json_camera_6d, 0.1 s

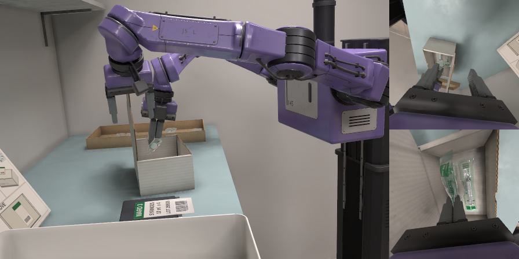R -118 34 1142, -18 95 25, 97 12 23, 6. L -141 -37 892, -2 74 68, -97 15 -19, 70. Base. Camera 391, -7 -97 -22
{"right": {"position": [-0.118, 0.034, 1.142], "rotation": [-0.190, -0.287, 0.939, 0.966, 0.116, 0.231], "gripper": 0.006}, "left": {"position": [-0.141, -0.037, 0.892], "rotation": [0.237, 0.660, -0.713, -0.971, 0.146, -0.188], "gripper": 0.070}, "base": [0.000, 0.000, 0.000]}

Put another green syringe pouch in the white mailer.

{"right": {"position": [-0.121, 0.087, 1.150], "rotation": [-0.196, -0.278, 0.940, 0.963, 0.128, 0.238], "gripper": 0.007}, "left": {"position": [-0.141, -0.037, 0.892], "rotation": [0.237, 0.659, -0.713, -0.971, 0.146, -0.188], "gripper": 0.070}, "base": [0.000, 0.000, 0.000]}
